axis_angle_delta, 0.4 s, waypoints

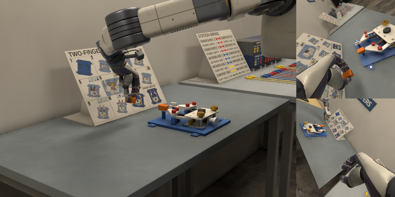R 337 -501 1130, 0 0 -100, 82 57 0, 18, tips 15 30 125, 24 64 126, 7 64 126, -10 40 66, -21 39 59. L 580 195 903, 1 0 -100, -29 96 0, 19, tips 15 -30 124, 24 -63 125, 7 -63 125, -10 -41 59, -21 -41 54. Base. Camera -419 1133 1233, 68 -70 -24, -72 -69 -2

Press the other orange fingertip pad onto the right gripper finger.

right position: 0.0 0.0 0.0; gripper: 1.8; thumb: 0.1 0.0 0.0; index: 0.0 0.1 0.0; ring: 0.0 0.0 0.0; little: 0.0 0.0 0.0
left position: -4.2 -12.3 0.0; rotation: -0.01 0.03 -1.00 11.3; gripper: 0.4; thumb: 0.0 -0.5 -0.1; index: -0.1 0.2 0.0; middle: 0.0 0.3 -0.1; ring: 0.0 0.0 0.0; little: 0.1 0.1 0.1
base: 0.0 0.0 0.0
